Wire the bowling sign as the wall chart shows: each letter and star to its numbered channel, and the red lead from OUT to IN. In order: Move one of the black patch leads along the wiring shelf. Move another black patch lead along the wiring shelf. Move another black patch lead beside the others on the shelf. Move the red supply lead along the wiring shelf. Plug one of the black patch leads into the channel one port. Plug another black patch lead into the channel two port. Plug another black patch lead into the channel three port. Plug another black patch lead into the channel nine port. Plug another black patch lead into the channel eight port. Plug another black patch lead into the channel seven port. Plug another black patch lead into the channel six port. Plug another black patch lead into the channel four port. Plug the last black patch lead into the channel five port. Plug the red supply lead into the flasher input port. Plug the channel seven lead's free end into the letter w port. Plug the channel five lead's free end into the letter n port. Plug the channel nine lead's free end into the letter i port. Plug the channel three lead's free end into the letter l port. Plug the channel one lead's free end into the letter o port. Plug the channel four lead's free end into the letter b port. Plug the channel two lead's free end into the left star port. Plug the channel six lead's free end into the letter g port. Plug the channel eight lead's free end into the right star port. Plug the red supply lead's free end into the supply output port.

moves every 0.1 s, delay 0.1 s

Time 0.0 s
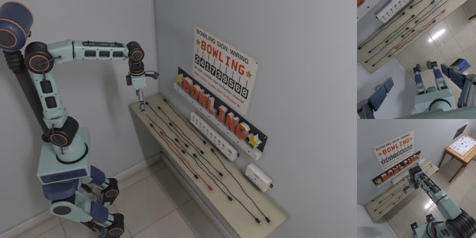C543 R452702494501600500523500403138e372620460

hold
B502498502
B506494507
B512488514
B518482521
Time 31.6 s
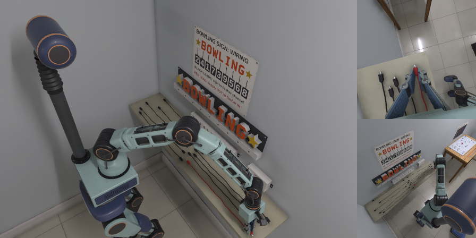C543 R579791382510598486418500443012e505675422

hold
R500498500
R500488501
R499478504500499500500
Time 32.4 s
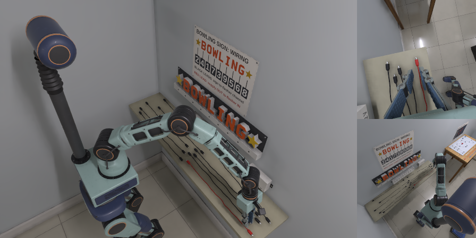C543 R574779393515598484425501434022e496657431

R474481557496480496500
R474483560496479496500
R473486560497479496500
R473488560497479496500
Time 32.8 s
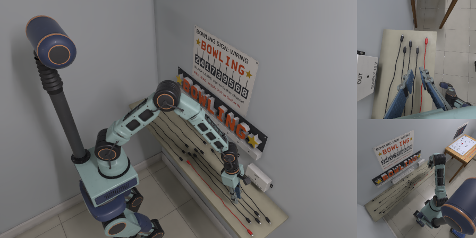C543 R565772415525595484445501416022e485645441

R473490560498479495500
R474492561498479495500
R474495559499479495500
R474497560500479495500
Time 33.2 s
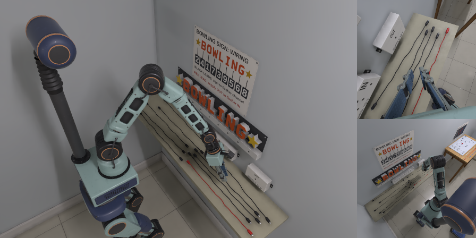C543 R551767445539592491479500402022e468634453

R474499561500479494500
R474501563500479494500
R475504563501478494500
R476507563502478494500
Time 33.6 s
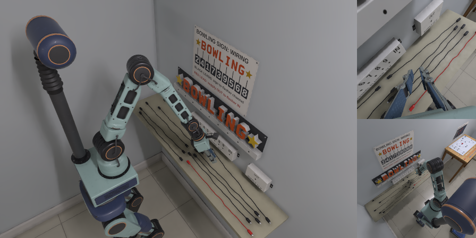C543 R540767472548588505511500401022e459632463

R478510562502478494500
R480513562502477494500e499511526
R482517562503478495500e504515528
R485520561504480495500
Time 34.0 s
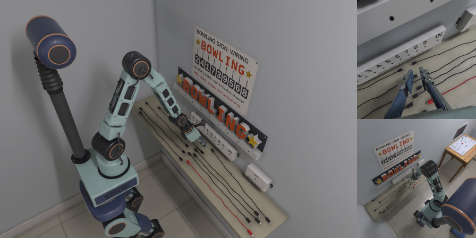C543 R531771496551583522540499408022e457635472

R491521552503488497500
R496521543501495499500
R501519530
R503515517
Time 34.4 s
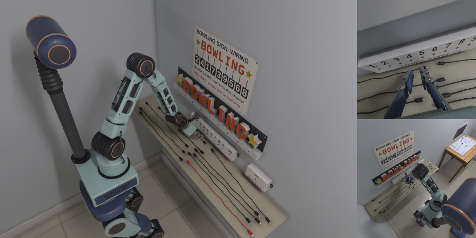C543 R527781521550580534557500418022e459646488

R503508507
R501503502
hold
hold
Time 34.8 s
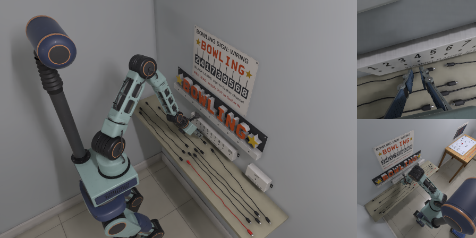C543 R528784524550580534557500418022e460648490

R505508502503500496500
R509515504506500493500
R510516505504500495500
R509512505
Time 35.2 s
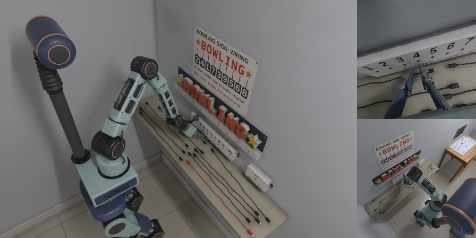C543 R530788525554575538557501418022e462655495

R506508504
R503505502
R500502500499500502500
R497500498497500505500
